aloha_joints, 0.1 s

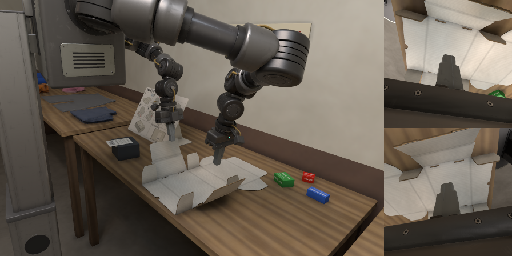R joints 74 33 -106 105 -59 -14 60, 444 -178 181, -2 19 -98, -99 -12 0, 0. L joints 76 21 -111 109 -57 -22 89, 411 92 180, 3 -19 -98, 99 11 1, 0. Torso joints 939. Base. Camera -99 -848 583, 52 80 -32, 85 -53 4
[1.319, 0.360, -1.938, 1.902, -0.999, -0.383, 1.554, 0.00, 1.294, 0.577, -1.845, 1.825, -1.033, -0.241, 1.052, 0.00, 0.939, 0.000, 0.000, 0.000]

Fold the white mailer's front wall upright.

[1.314, 0.361, -1.939, 1.908, -0.998, -0.390, 1.557, 0.36, 1.291, 0.570, -1.844, 1.820, -1.033, -0.243, 1.055, 0.36, 0.939, 0.000, 0.000, 0.000]
